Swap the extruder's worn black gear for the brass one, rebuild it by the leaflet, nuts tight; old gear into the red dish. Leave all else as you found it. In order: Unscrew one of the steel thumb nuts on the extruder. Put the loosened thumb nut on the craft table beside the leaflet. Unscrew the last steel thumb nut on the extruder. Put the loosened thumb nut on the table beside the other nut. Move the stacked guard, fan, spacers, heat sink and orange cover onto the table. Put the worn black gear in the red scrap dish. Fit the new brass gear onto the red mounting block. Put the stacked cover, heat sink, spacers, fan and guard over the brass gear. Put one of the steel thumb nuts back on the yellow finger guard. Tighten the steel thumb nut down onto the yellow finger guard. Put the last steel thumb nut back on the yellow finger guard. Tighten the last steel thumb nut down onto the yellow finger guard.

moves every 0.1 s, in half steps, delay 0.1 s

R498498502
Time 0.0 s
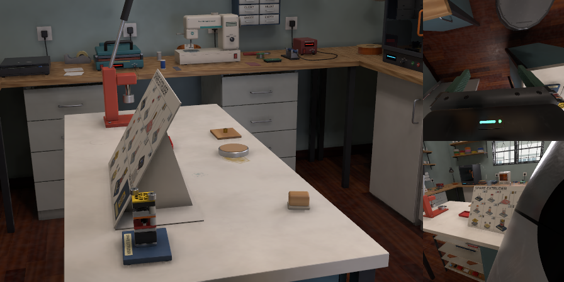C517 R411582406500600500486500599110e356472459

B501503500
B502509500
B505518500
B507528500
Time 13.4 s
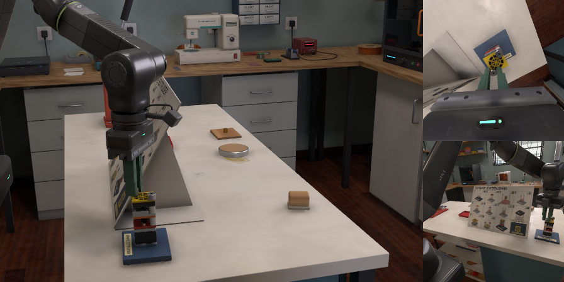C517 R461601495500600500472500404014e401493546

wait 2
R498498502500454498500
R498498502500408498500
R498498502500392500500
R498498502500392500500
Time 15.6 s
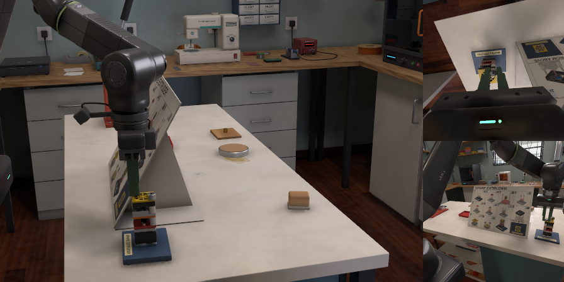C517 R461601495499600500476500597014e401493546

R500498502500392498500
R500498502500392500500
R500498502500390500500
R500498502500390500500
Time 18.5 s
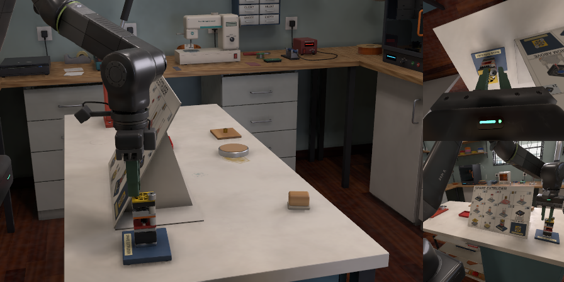C517 R461601495500600500507500600021e401493546

R498498502500618498500
R498498502500618498500
R498498502500616500500
R498498502500616500500
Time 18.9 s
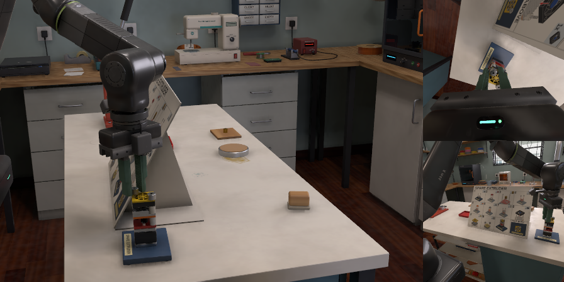C517 R461601495500600500582500557021e401493546

R500498502500618500500
R498498502500618500500
R498498502500616500500
R498498502500616498500
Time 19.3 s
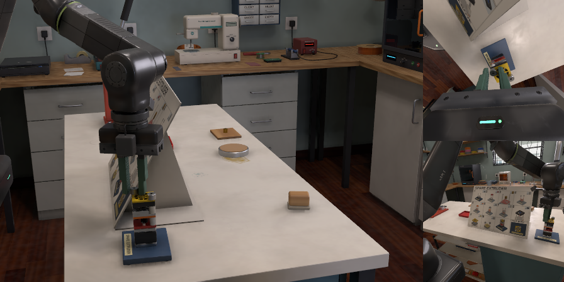C517 R461601495499600500596501472021e401493546

R498498502500618498500
R498498502500618500500
R498498502500616500500
R498498502500616500500
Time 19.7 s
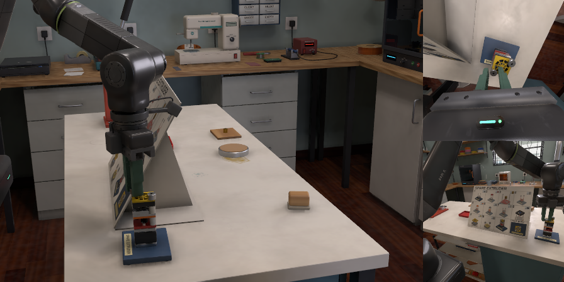C517 R461601495500600500538500407021e401493546

R498496500500610500489
R498498500500570500500
R498498502500528500500
hold
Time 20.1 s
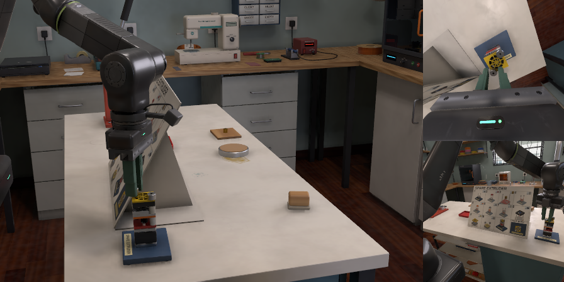C517 R461601495500600501475500403021e401493546

hold
hold
hold
R498498502498500500495
R498498502498500500504
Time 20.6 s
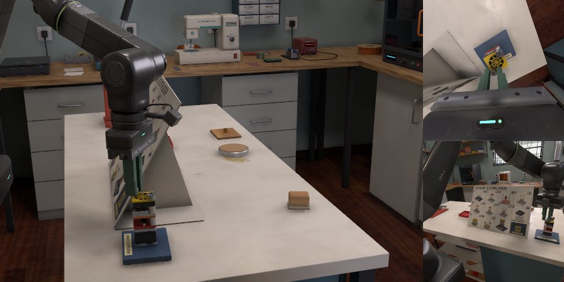C517 R461601495500600500473500404015e401493546

hold
hold
R498498502500450500500
R498498502500402500500
R498498502500386500500
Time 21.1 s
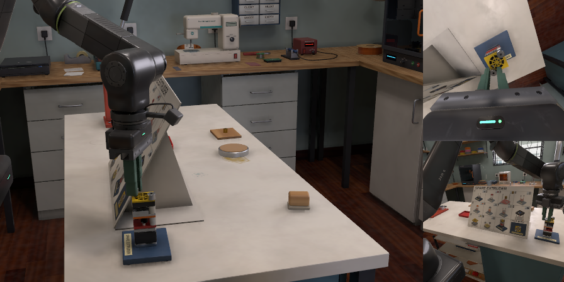C517 R461601495500600500488500401015e401493546

R498498502500384500500
R498498502500382500500
R498498502500382500500
R498498502500384500500
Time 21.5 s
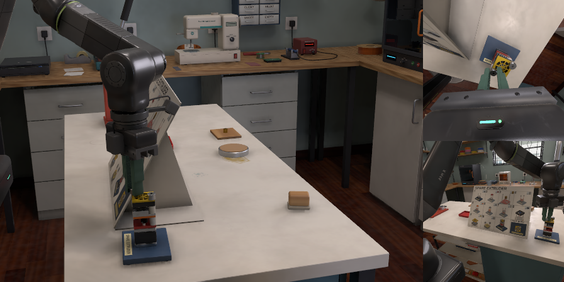C517 R461601495500600500569500428015e401493546

R498498502500384500500
R498498502500382500500
R500498502500382500500
R500498502500384500500
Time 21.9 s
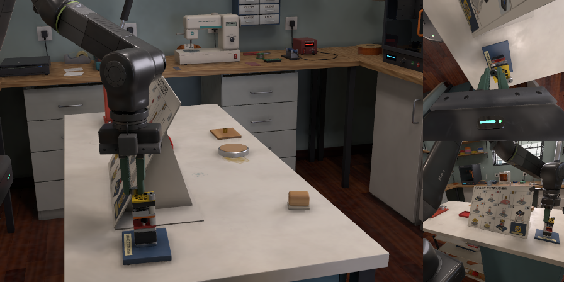C517 R461601495500600500600500509015e401493546

R500498502500384500500
R500498502500382500500
R500498502500382500500
R500498502500382500500
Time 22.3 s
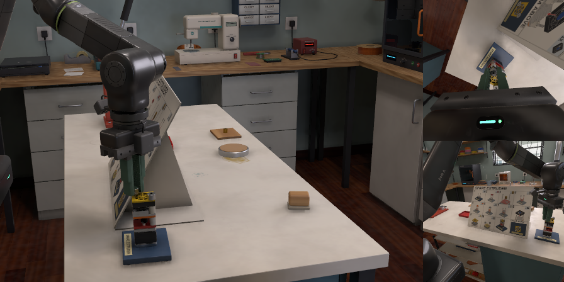C517 R461601495500600500556500583015e401493546

R500498502500382500500
R500498502500384500500
R500498502500384498500
R500498502500382498500
